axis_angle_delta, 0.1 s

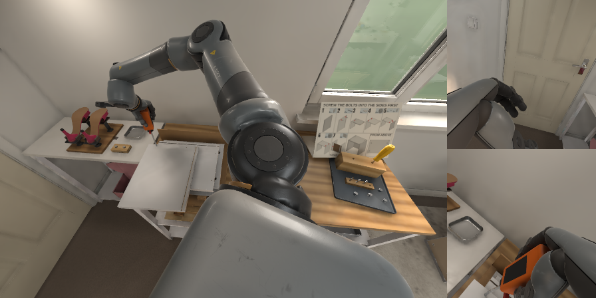R 654 -426 1026, 6 1 -100, 46 -89 2, 35, tips 7 23 122, 26 71 124, 6 77 124, -14 67 121. L 518 171 1138, 52 -48 -71, -68 -74 0, 49, tips 17 -14 124, 27 -80 125, 6 -80 125, -16 -81 121. Base. Head -64 49. Camera 80 -67 1486, 29 -59 -76, -90 -43 0

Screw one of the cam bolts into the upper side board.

right position: -0.2 -0.2 -0.8; rotation: 0.28 0.78 -0.57 1.7; gripper: 2.0; thumb: 1.2 3.4 -1.1; index: -0.2 -2.1 -0.6; middle: 0.0 -1.4 -0.3; ring: 0.0 0.0 0.0
left position: 0.3 -0.2 -0.1; rotation: 0.51 0.86 0.00 0.2; gripper: 4.9; thumb: 0.0 0.0 0.0; index: 0.0 0.0 0.0; middle: 0.0 0.0 0.0; ring: 0.0 0.0 0.0
base: 0.0 0.0 0.0
head: 0.1 0.0
